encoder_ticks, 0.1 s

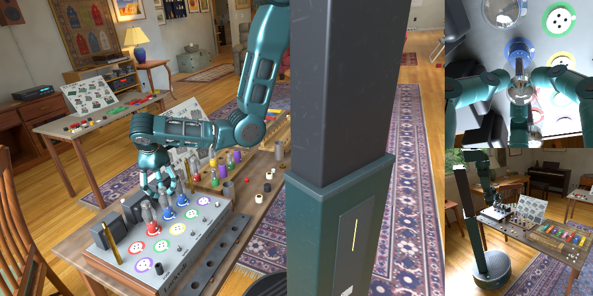R joints -73 11 98 -40 -101 -107, 251 328 163, -1 0 -100, -98 19 1, 25, tips 0 -19 152, 19 11 153, -19 11 153. Torso joints 798. Base. Camera -458 447 627, 80 -39 -45, -49 -86 -12
1216,2172,3161,1591,898,836,25,0,-19,152,19,11,153,-19,11,153,798,0,0,2048

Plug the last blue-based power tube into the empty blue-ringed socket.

1218,2177,3193,1581,875,810,31,0,-24,151,23,14,152,-23,13,152,798,0,0,2048
